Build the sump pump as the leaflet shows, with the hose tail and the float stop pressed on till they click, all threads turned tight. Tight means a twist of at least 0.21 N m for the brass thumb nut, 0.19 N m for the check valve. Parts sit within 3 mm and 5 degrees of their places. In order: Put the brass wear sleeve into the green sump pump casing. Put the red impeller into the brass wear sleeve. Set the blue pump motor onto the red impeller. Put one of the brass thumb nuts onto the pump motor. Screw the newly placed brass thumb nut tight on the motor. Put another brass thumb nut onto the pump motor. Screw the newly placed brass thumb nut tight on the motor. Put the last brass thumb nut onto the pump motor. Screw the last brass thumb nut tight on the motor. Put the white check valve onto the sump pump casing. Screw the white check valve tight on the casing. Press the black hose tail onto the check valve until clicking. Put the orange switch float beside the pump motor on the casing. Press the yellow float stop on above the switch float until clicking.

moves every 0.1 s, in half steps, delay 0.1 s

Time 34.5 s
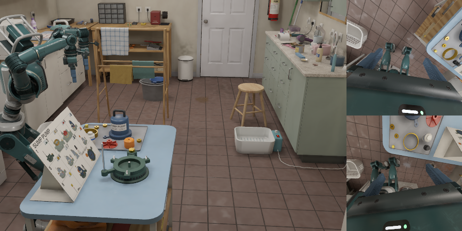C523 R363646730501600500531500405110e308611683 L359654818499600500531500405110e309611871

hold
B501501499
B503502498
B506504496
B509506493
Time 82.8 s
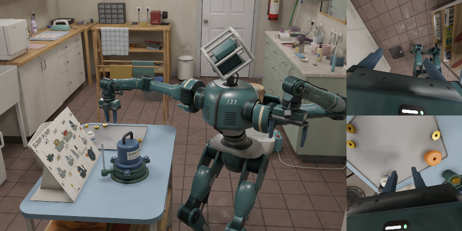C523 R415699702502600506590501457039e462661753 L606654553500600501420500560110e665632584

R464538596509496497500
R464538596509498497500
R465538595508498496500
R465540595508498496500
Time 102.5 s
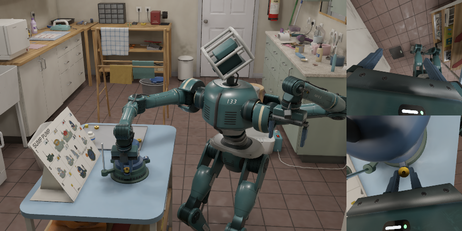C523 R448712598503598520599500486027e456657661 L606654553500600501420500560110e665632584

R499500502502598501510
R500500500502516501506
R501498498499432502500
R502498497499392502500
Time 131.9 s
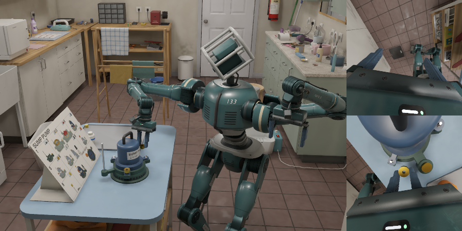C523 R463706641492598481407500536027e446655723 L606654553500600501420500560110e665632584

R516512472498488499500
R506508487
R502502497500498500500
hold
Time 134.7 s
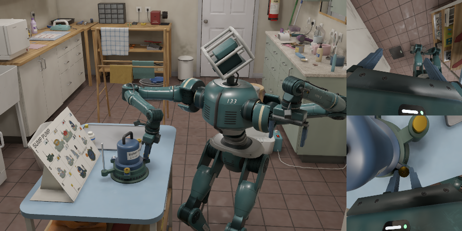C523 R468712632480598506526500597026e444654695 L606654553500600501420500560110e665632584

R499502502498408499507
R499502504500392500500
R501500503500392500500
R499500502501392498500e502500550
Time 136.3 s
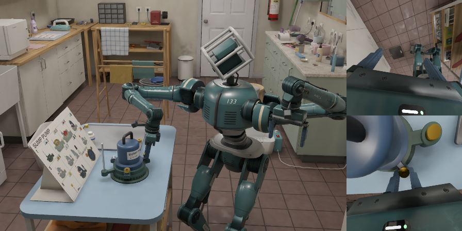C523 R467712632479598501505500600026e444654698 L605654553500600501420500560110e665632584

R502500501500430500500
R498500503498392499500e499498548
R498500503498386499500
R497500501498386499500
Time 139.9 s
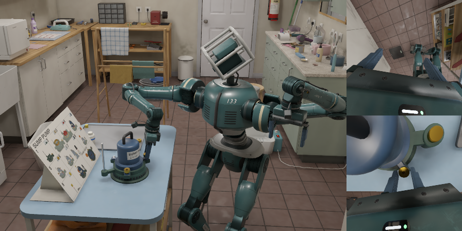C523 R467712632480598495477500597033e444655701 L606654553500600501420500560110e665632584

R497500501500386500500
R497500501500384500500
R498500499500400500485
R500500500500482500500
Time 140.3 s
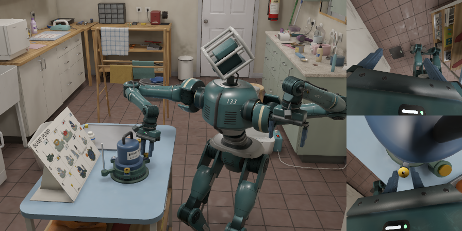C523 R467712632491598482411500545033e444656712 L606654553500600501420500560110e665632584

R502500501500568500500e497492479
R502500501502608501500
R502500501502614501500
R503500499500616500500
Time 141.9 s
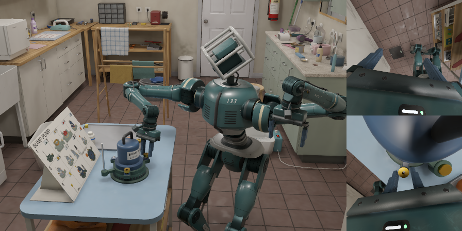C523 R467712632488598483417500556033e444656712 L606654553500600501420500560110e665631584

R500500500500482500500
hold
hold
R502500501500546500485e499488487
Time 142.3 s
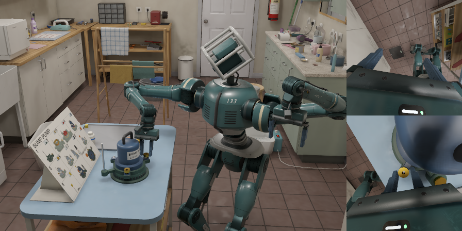C523 R467712632495598480403500526033e444657714 L606654553500600501420500560110e665631584

R504500501500592500500
R503500499502608501500
R501498498500608500500
R501498498499608502500
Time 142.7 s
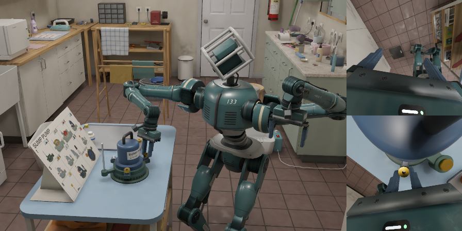C523 R468712632485598486431500572027e444655708 L606654553500600501420500560110e665632584

R501498498502610501500
R501498498500610500500e502494451
R501498498499594502510
R500498500500514500506
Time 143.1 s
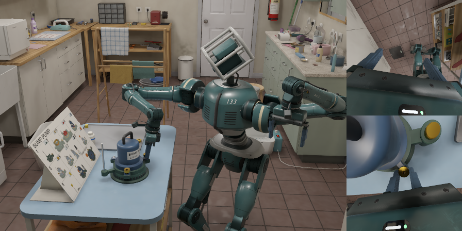C523 R468712632480598501507500600027e444655697 L605653553500600501420500560110e665632584

R501500503500428500500
R499502504498392499500
R499502502498386499500e501500552
R497500501500386500500
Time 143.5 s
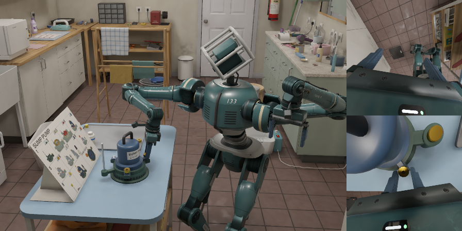C523 R468712632480598495477500597033e444655701 L606654553500600501420500560110e665632584

R497498501500386500500
R499500502500384500500
R499500502500400500485
R500500500500482500500
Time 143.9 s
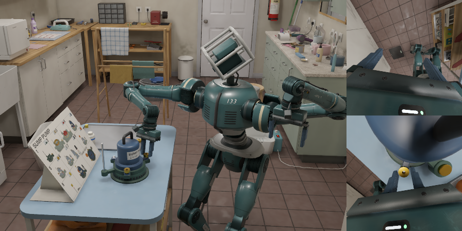C523 R467712632491598481411500545033e444656712 L606654553500600501420500560110e665632584

R501500498500568500500e498488474
R501500498500608500500
R501500498502616501500
R501500498502614501500
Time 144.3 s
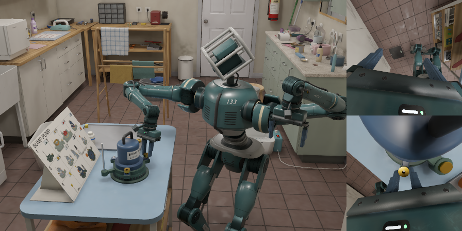C523 R467712632488598483420500559027e444655709 L606654553500600501420500560110e665632584

R499500497499614502500
R499500497499616502500e502496448
R499500497502598501510
R500500500500518500506
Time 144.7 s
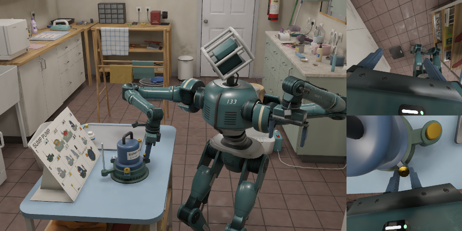C523 R468712632480598499494500600027e444655698 L606654553500600501420500560110e665631584

R501500503500430500500
R499500504498392499500
R499500502498386499500e501498552
R499500502500386500500
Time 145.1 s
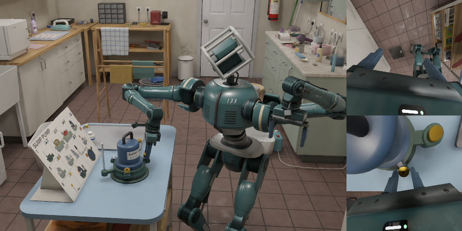C523 R468712632480598495477500597033e444655701 L606654553500600501420500560110e665631584

R499500502500384500500
R497500501498384499500
R497500501498400499484
R498500499500482500500
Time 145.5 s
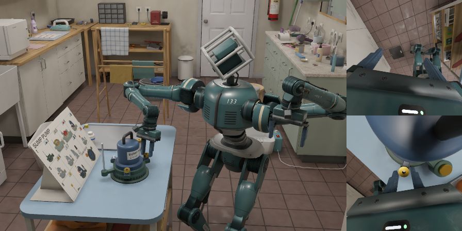C523 R467712632491598481411500545033e444656712 L606653553500600501420500560110e665632584

R500500500502570501500e497490472
R501500498502608501500
R503500499502614501500
R501500498499614502500
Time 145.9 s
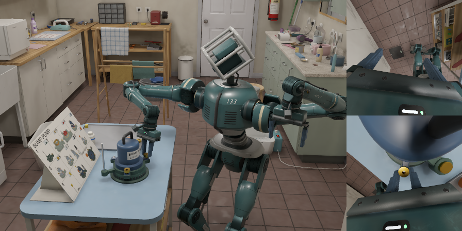C523 R467712632486598485427500568026e444655709 L606654553500600501420500560110e665632584

R501500498499616502500e500492447
R501500498500616500500
R501500498500598500510
R500500500500518500506
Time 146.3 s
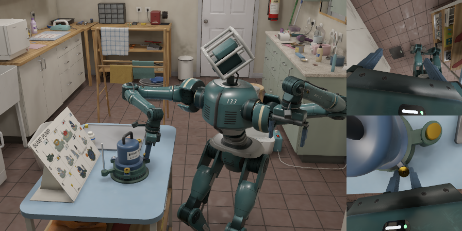C523 R468712632479598501505500600026e444654698 L606653553500600501420500560110e665632584

R501500503500432500500
R499500504498392499500
R499500502498386499500e501500552
R497500501500384500500
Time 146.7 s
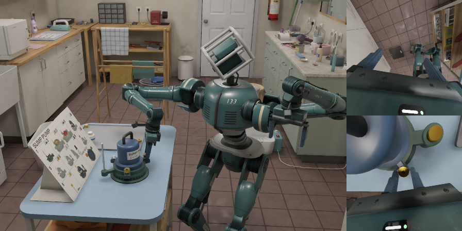C523 R468712632480598495478500597032e444655701 L606654553500600501420500560110e665632584

R497500501500384500500
R499500502500386500500
R498500499498402499485
R498500499500482500500e501494506
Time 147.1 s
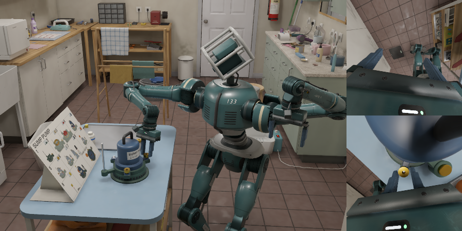C523 R467712632491598481411500545032e444656712 L606654553500600501420500560110e665632584

R502500501502568501500
R502500501502608501500
R503500499502616501500
R503500499502616501500e498490443
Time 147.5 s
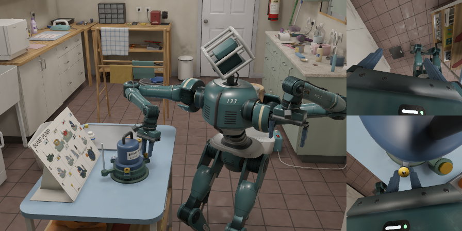C523 R467712632486598485427500568026e444655709 L606654553500600501420500560110e665631584

R503500499502614501500
R501500498502614501500
R503500499500598500510
R502500501500518500507
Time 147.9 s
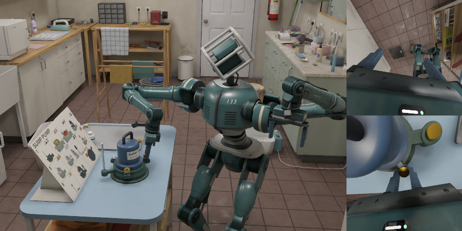C523 R468712632480598501505500600026e444654698 L606654553500600501420500560110e665632584

R502500501500430500500
R499500502500392500500e498494545
R498500503500386500500
R497498501498386499500
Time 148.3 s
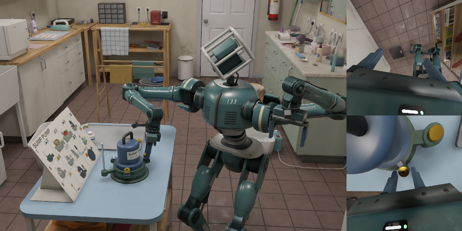C523 R468712632480598495477500597036e444654701 L606654553500600501420500560110e665632584

R499500502498384499500
R499500502500384500500
R497500501500402500484
R498500499500482500500e501496506
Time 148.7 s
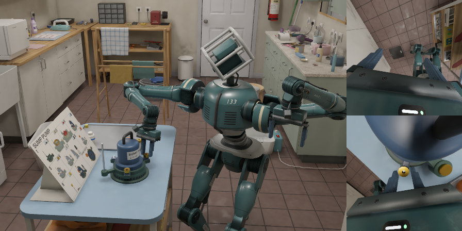C523 R467712632491598481411500545033e444656712 L606653553500600501420500560110e665632584

R500500500502568501500
R501500498502608501500
R501500498500614500500e495494453
R501500498500614500500
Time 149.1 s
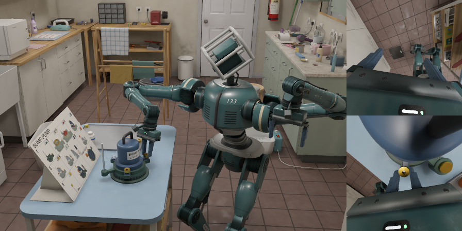C523 R467712632486598485427500568027e444656709 L606654553500600501420500560110e665632584

R501500498502616501500
R501500498501614503500e500496450
R501500498501598503510
R500500500500518500506
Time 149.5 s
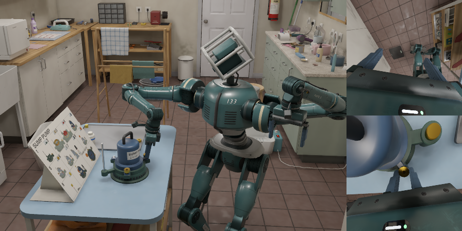C523 R468712632479598501505500600027e444655697 L606654553500600501420500560110e665632584

R501500503498432499500
R499500504498392499500e500496546
R499500502498384499500
R497500501498384499500
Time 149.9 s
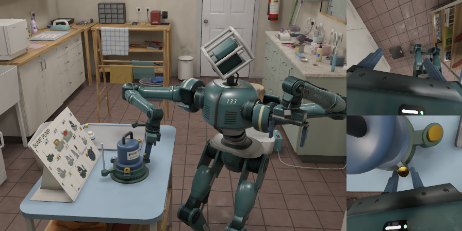C523 R468712632480598495478500597033e444654701 L606654553500600501420500560110e665632584

R499502502500388500500
R499500502500396500500
R498498499500410500500
R498500499500446500500
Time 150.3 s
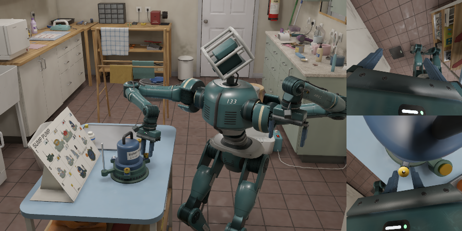C523 R467712632490598482412500548033e444656712 L606654553500600501420500560110e665632584

R500500500500482500500
R500500500
hold
R500500500500508500485
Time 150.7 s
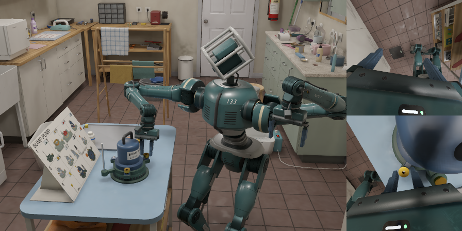C523 R467712632495598480403500525033e444657714 L606654553500600501420500560110e665632584

R500500500500546500500e500488483
R500500500502588501500
R500500500502606501500
R501500498500608500500
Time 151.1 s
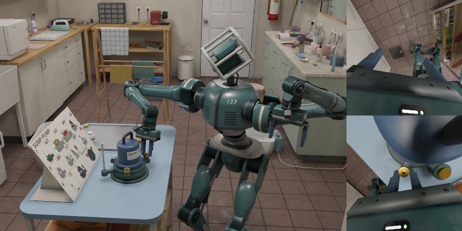C523 R467712632488598483417500556027e444655711 L606654553500600501420500560110e665632584

R501500498500610500500
R501500498502610501500
R501500498502610501500e500490454
R501500498499592502510
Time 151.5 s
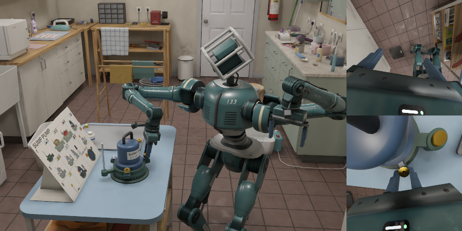C523 R468712632480598497486500599027e444655700 L606654553500600501420500560110e665632584

R500500500500514500506
R501500503500430500500
R501500503498392499500
R499500502500384500500
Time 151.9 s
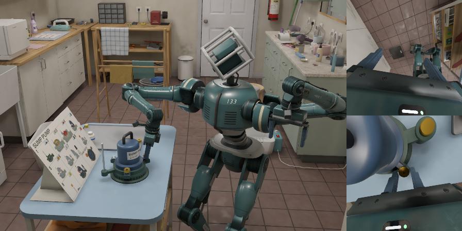C523 R468712632479598500499500600033e444654698 L606654553500600501420500560110e665632584

R497500501500386500500
R497500501500384500500e503498556
R499500502501386498500
R497500501501402498485
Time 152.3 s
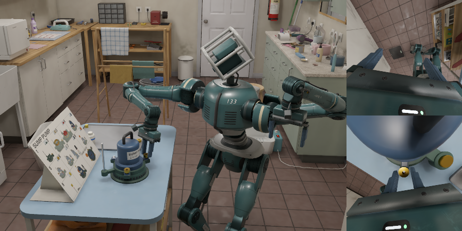C523 R467712632487598484423500563033e444655710 L606654553500600501420500560110e665632584

R500500500500482500500
R503500499500568500500
R500500500502608501500
R502500501501616503500e496490449
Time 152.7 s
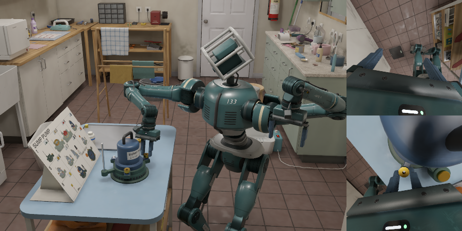C523 R467712632490598482414500550027e444656712 L606654553500600501420500560110e665632584

R501500498501614503500
R501500498500614500500
R501500498500616500500
R501500498500598500510e503494461
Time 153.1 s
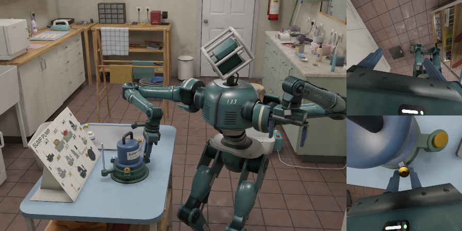C523 R468712632480598496483500599027e444655700 L606654553500600501420500560110e665632584

R502500501500516500506
R502500501500432500500
R499500502500394500500
R498500503498386499500
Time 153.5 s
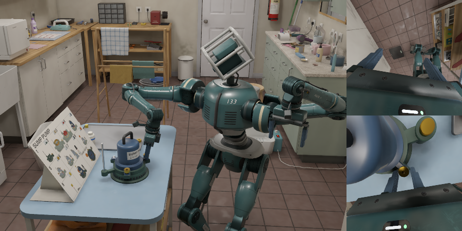C523 R468712632479598500499500600033e444654698 L606654553500600501420500560110e665632584

R499500502498384499500
R497500501500386500500e503502553
R497500501500386500500
R497500501500402500484
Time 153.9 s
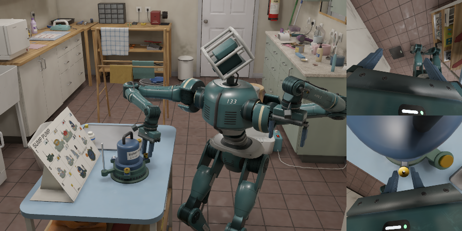C523 R467712632487598484423500563033e444656710 L606653553500600501420500560110e665632584

R500500500500482500500
R503500499500568500500e498490474
R500500500502608501500
R500500500502614501500
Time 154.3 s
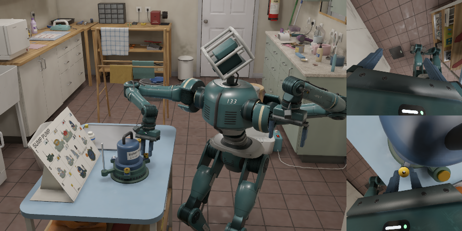C523 R467712632490598482414501551027e444655712 L606654553500600501420500560110e665632584

R501500498502614501500
R501500498502616501500
R501500498501616503500e500492450
R501500498499598502510
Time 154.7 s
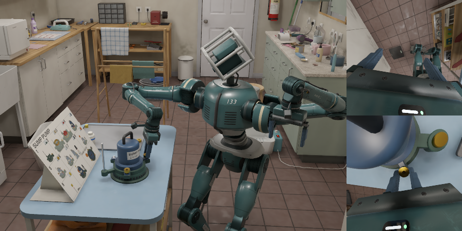C523 R468712632480598497484500599027e444655700 L606654553500600501420500560110e665632584

R500500500500518500506
R502500501500430500500
R501500503498392499500
R498500503498386499500
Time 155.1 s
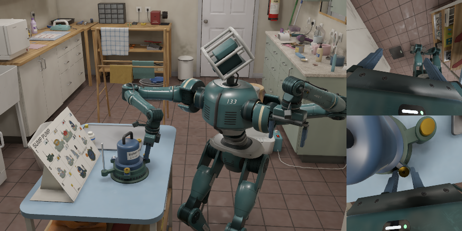C523 R468712632479598500499500600033e444654698 L606654553500600501420500560110e665632584

R496498502500386500500e502502554
R497500501500384500500
R498500499498384499500
R498500499498402499485
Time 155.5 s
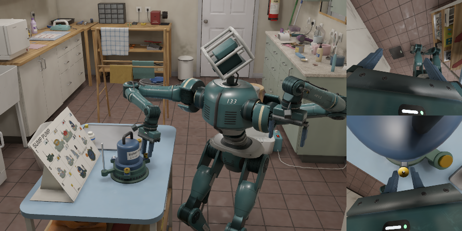C523 R467712632487598484423500563033e444656710 L606653553500600501420500560110e665632584

R500500500500482500500e501498506
R502500501502568501500
R500500500502608501500
R503500499502614501500e495490451
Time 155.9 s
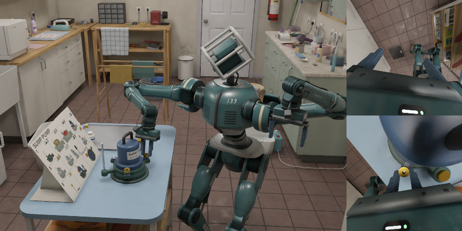C523 R467712632490598482414500551026e444656712 L606653553500600501420500560110e665631584

R501500498502614501500
R501500498502616501500
R501500498501616503500
R501500498501598503510e502494458
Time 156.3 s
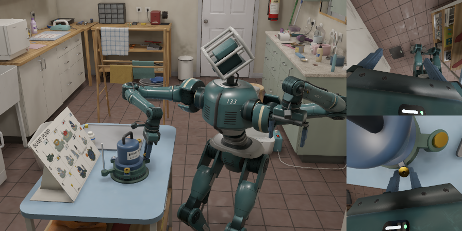C523 R468712632480598497483500599026e444655700 L606654553500600501420500560110e665632584

R500500500500518500507
R502500501498432499500
R501500503498392499500
R498500503500386500500
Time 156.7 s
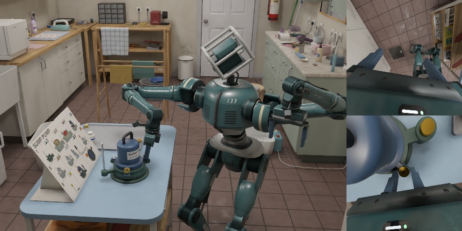C523 R468712632479598500499500600033e444654698 L606654553500600501420500560110e665631584

R496500502500386500500
R497500501500384500500e505500549
R499500502500386500500
R498500499498400499484
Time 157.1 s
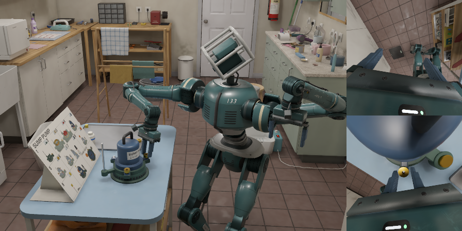C523 R467712632487598484423500564033e444655710 L606654553500600501420500560110e665632584

R498500499500482500500
R502500501502568501500
R502500501502608501500e496488456
R503500499500616500500
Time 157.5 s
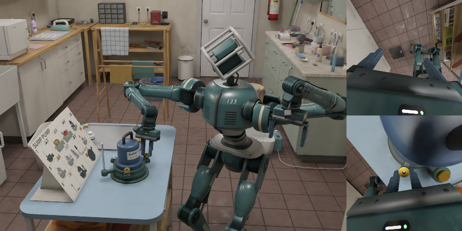C523 R467712632490598482414500550026e444656712 L606654553500600501420500560110e665632584

R503500499500614500500
R501498498502616501500
R501498498502614501500
R501498498500598500510e503494461
